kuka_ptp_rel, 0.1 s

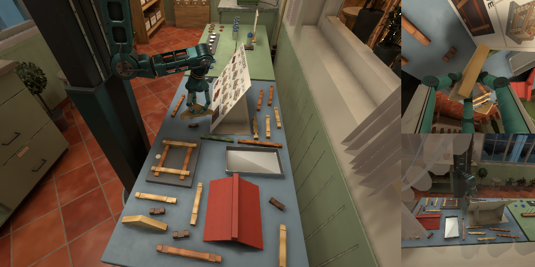R joints -21 -16 112 23 -105 88, 245 59 124, 3 -31 -95, 48 -83 29, 21, tips 0 -22 153, 14 8 152, -15 9 152. Torso joints 813. Base. Camera 385 -600 666, -14 69 -71, 99 17 -3

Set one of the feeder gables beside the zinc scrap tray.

PTP_REL {A1 3.77, A2 0.18, A3 -0.40, A4 0.54, A5 1.95, A6 4.68}
GRIP(5.9)
